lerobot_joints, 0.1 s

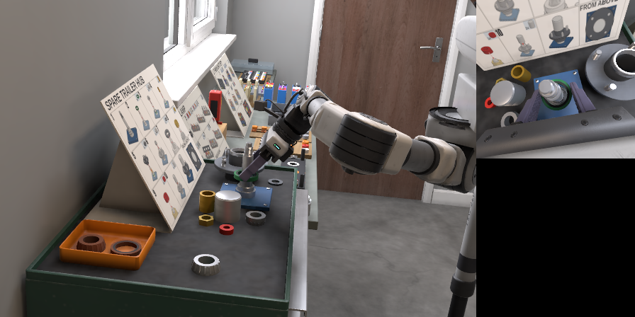R joints -55 106 80 138 111 82 -88, 679 -88 71, 62 0 -78, 1 -100 0, 56. Torso joints 646. Base. Camera 582 1265 567, 8 -94 -33, -99 -11 7
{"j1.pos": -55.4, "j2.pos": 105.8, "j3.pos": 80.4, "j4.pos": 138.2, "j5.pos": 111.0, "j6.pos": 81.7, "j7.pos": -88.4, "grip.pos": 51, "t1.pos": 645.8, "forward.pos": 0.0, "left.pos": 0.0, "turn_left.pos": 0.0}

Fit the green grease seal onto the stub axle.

{"j1.pos": -55.0, "j2.pos": 104.5, "j3.pos": 83.8, "j4.pos": 139.1, "j5.pos": 114.5, "j6.pos": 81.0, "j7.pos": -90.0, "grip.pos": 42, "t1.pos": 645.9, "forward.pos": -0.1, "left.pos": 0.0, "turn_left.pos": 0.0}
